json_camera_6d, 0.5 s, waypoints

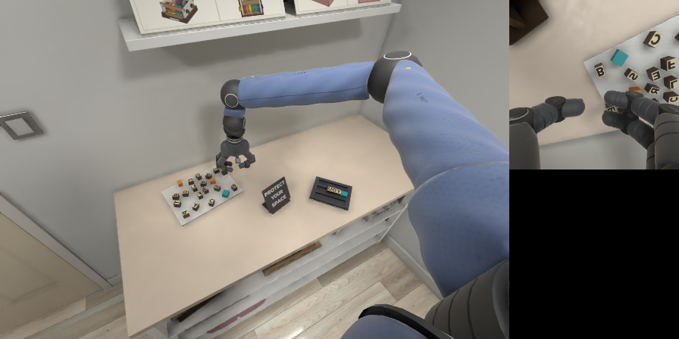R -81 -9 986, -5 58 81, -99 8 -11, 24, tips 0 -24 158, 15 22 160, -15 22 160. Camera 816, 0 -71 -70
{"arm": {"position": [-0.081, -0.009, 0.986], "rotation": [0.133, 0.812, -0.568, -0.990, 0.082, -0.115], "gripper": 0.024, "thumb": [0.000, -0.024, 0.158], "index": [0.015, 0.022, 0.160], "middle": [-0.015, 0.022, 0.160]}}

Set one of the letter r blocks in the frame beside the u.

{"arm": {"position": [-0.230, 0.035, 1.043], "rotation": [-0.189, 0.815, -0.548, -0.982, -0.148, 0.119], "gripper": 0.023, "thumb": [0.000, -0.025, 0.158], "index": [0.015, 0.022, 0.160], "middle": [-0.015, 0.022, 0.160]}}
